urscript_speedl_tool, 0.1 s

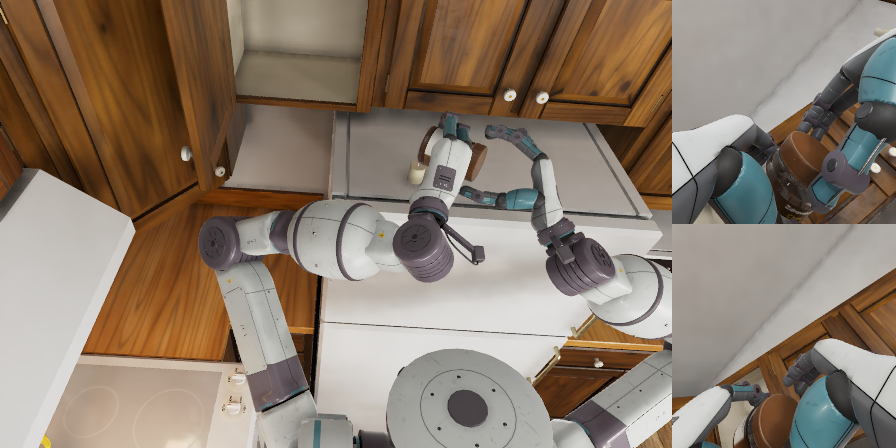R 310 521 659, -85 7 51, 35 -66 67, 100, tips 22 -2 153, 30 118 154, 6 118 154. L 245 530 700, 12 39 91, -17 91 -37, 67, tips 22 -15 153, 30 -101 155, 6 -104 154. Camera 1387, 5 73 68, 100 -7 0

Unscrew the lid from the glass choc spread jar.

speedl(in_tool([0.000, 0.000, 0.000, 0.00, 0.00, 0.00]), a=5) # right
rq_move(69) # right
set_thumb([0.000, 0.033, 0.000]) # right
set_index([0.000, -0.039, 0.000]) # right
set_middle([0.000, -0.036, 0.000]) # right
speedl(in_tool([0.000, 0.000, 0.000, 0.00, 0.00, 0.00]), a=5) # left
rq_move(143) # left
set_thumb([0.000, 0.000, 0.000]) # left
set_index([0.000, 0.000, 0.000]) # left
set_middle([0.000, 0.000, 0.000]) # left
